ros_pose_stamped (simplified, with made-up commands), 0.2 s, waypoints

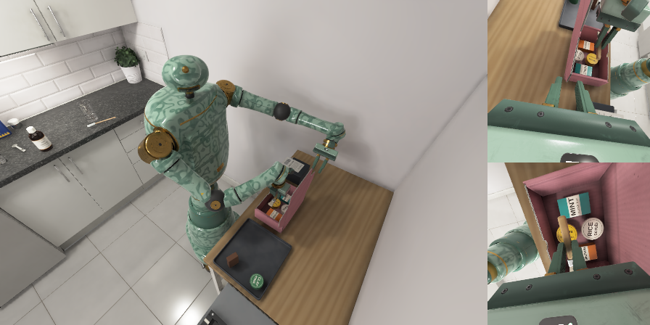R 457 28 105, 1 17 -99, 99 -15 -2, 13. L 584 209 189, -11 -69 -71, -99 14 1, 26. Base. Camera 633 -616 1003, -34 61 -71, 87 48 -1
right_pose: {position: {x: 0.4569, y: 0.0282, z: 0.1052}, orientation: {x: -0.755, y: -0.650, z: -0.058, w: 0.060}}
right_gripper: {position: 0.0131}
left_pose: {position: {x: 0.5843, y: 0.2095, z: 0.1885}, orientation: {x: 0.607, y: -0.698, z: 0.244, w: 0.291}}
left_gripper: {position: 0.0264}
base: {forward: 0.0000, left: 0.0000, turn_left: 0.000}

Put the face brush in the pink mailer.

right_pose: {position: {x: 0.4609, y: 0.0430, z: 0.0747}, orientation: {x: -0.755, y: -0.650, z: -0.063, w: 0.061}}
right_gripper: {position: 0.0082}
left_pose: {position: {x: 0.5841, y: 0.2090, z: 0.1884}, orientation: {x: 0.607, y: -0.698, z: 0.244, w: 0.291}}
base: {forward: -0.0001, left: 0.0001, turn_left: 0.000}
